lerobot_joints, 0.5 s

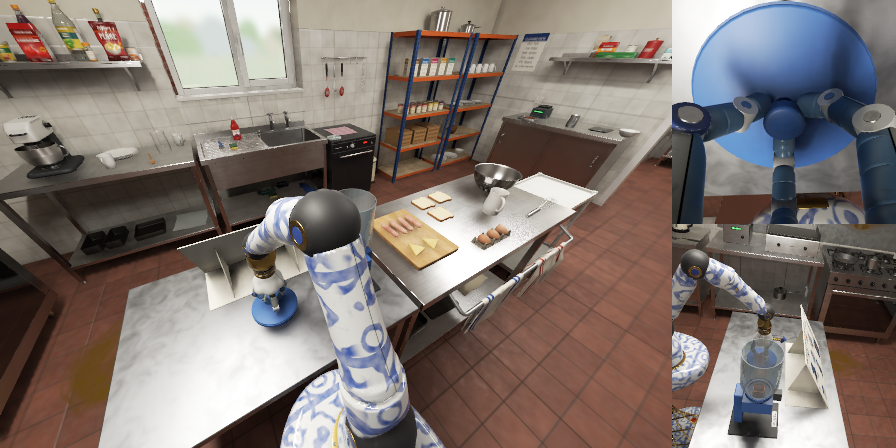R joints 3 25 16 111 -9 45 142, 481 75 74, 1 0 -100, -56 -83 -1, 22, tips 0 -19 145, 17 10 145, -15 9 144. Torso joints 576. Base. Camera 15 108 714, 69 -39 -61, -49 -87 0
{"j1.pos": 3.0, "j2.pos": 24.8, "j3.pos": 15.7, "j4.pos": 111.1, "j5.pos": -9.2, "j6.pos": 44.7, "j7.pos": 141.6, "grip.pos": 15, "thumb_x.pos": 0.0, "thumb_y.pos": -19.3, "thumb_z.pos": 145.0, "index_x.pos": 16.6, "index_y.pos": 9.9, "index_z.pos": 145.2, "middle_x.pos": -15.3, "middle_y.pos": 8.8, "middle_z.pos": 144.4, "t1.pos": 575.7, "forward.pos": 0.0, "left.pos": 0.0, "turn_left.pos": 0.0}

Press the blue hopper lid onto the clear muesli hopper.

{"j1.pos": 6.0, "j2.pos": 15.5, "j3.pos": 14.0, "j4.pos": 105.7, "j5.pos": -4.4, "j6.pos": 58.5, "j7.pos": 140.9, "grip.pos": 5, "thumb_x.pos": 0.0, "thumb_y.pos": 2.3, "thumb_z.pos": 133.2, "index_x.pos": -10.3, "index_y.pos": -7.1, "index_z.pos": 126.3, "middle_x.pos": 9.4, "middle_y.pos": -5.2, "middle_z.pos": 128.4, "t1.pos": 575.8, "forward.pos": 0.0, "left.pos": 0.0, "turn_left.pos": 0.0}
